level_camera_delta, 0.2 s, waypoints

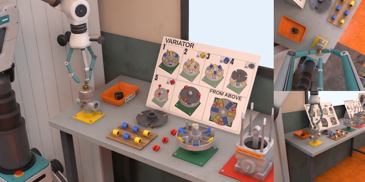R -244 786 1597, 0 100 0, -65 0 -76, 28, tips 0 -20 198, 16 6 198, -18 15 199. Camera 952, -2 47 88, 100 5 0

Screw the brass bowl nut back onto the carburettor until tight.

R485461501500474500533t500482501i517512501m484506500
